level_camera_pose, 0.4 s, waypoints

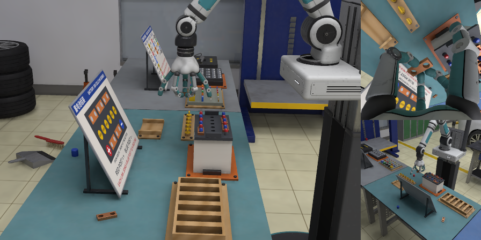R 22 482 1574, 0 100 1, -4 1 -100, 20, tips 0 -19 132, 89 -29 145, 10 14 132, -10 14 133, -90 -29 145. Base. Camera 684, 0 34 94, 100 -1 0
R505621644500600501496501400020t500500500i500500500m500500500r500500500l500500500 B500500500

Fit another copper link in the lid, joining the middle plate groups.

R515621623500600500571500430005t500504497m499495497r501495497
